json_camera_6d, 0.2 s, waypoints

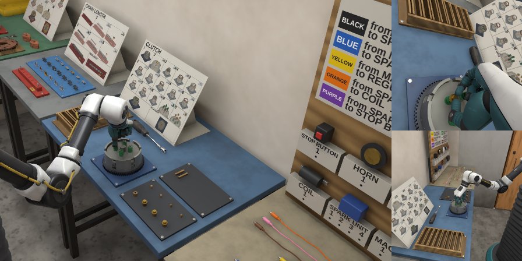R -281 49 1486, -7 86 50, -1 -50 86, 0, tips 17 35 106, 19 56 108, 6 44 68, -10 41 61, -22 40 55. Base. Camera 1852, 7 -82 -57
{"arm": {"position": [-0.281, 0.049, 1.486], "rotation": [-0.997, -0.053, -0.048, -0.015, -0.503, 0.864], "gripper": 0.000, "thumb": [0.017, 0.035, 0.106], "index": [0.019, 0.056, 0.108], "middle": [0.006, 0.044, 0.068], "ring": [-0.010, 0.041, 0.061], "little": [-0.022, 0.040, 0.055]}, "base": [0.000, 0.000, 0.000]}

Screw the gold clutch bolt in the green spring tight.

{"arm": {"position": [-0.281, 0.050, 1.486], "rotation": [-0.873, -0.325, 0.365, 0.477, -0.405, 0.780], "gripper": 0.000, "thumb": [0.019, 0.043, 0.103], "index": [0.021, 0.048, 0.104], "middle": [0.006, 0.044, 0.066], "ring": [-0.010, 0.042, 0.060], "little": [-0.021, 0.041, 0.053]}, "base": [0.000, 0.000, 0.000]}
